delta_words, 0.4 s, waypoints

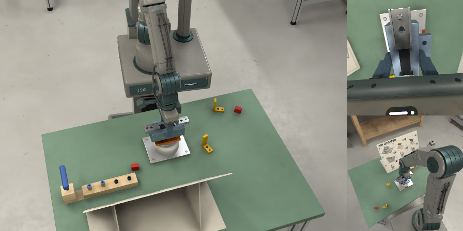R 8 1175 947, 0 100 0, -30 0 95, 50. Base. Camera 1292, 2 76 65, 100 -3 0

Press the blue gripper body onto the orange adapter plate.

R down 7 away 1 close 10 B500500500
